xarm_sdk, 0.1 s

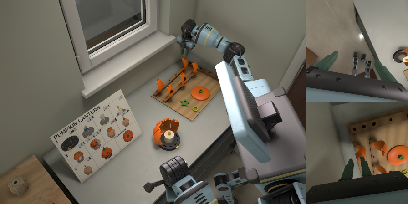R 305 -791 169, 4 -3 -100, -74 67 -5, 22. L 494 179 307, 0 0 -100, 0 -100 0, 110. Base. Camera 574 527 1262, -3 -64 -77, -100 5 -1
right.set_servo_cartesian([305.4, -790.6, 169.0, -177.1, 0.0, -132.5])
right.set_gripper_position(167)
left.set_servo_cartesian([494.3, 179.1, 307.4, 180.0, 0.0, 0.0])
left.set_gripper_position(850)
base.move(0.0, 0.0, 0.0)

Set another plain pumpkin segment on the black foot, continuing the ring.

right.set_servo_cartesian([305.4, -790.6, 159.0, -177.2, 0.0, -132.4])
left.set_servo_cartesian([494.2, 179.1, 307.4, 180.0, 0.0, 0.0])
